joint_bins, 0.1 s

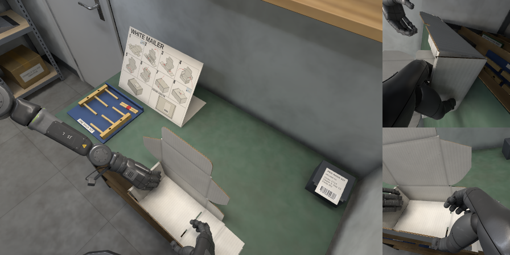R joints 60 84 -67 120 87 -27 55, 447 -248 108, 6 73 -68, 99 -10 -2, 64, tips 15 7 125, 21 87 125, 4 87 125, -12 88 122, -28 89 109. L joints 116 16 -138 99 -2 -5 65, 526 -20 40, 58 -9 -81, 14 99 0, 17, tips 16 -30 124, 21 -64 125, 4 -60 125, -12 -57 122, -28 -59 109. Torso joints 268. Base. Camera 332 -366 862, 46 38 -81, 64 -77 0

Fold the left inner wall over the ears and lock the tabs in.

128 128 128 128 128 128 128 172 128 128 128 128 128 128 128 128 128 128 128 128 128 128 128 128 128 128 128 128 128 128 3 128 128 128 128 129 128 128 128 128 128 128 128 128 129 128 128 128 128 128
